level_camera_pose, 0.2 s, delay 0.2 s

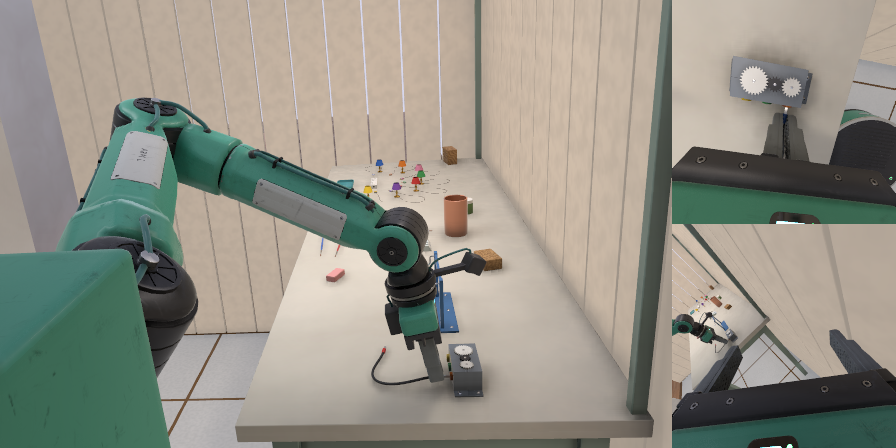R 226 227 116, 48 36 80, 75 31 -59, 110. L 103 486 742, 20 98 -1, -8 1 -100, 5. Camera 1315, -3 32 95, 100 8 0
R557557279548536580575531441110 L526622436520598499492501400005

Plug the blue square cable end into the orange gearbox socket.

L525622436521598499492501400000
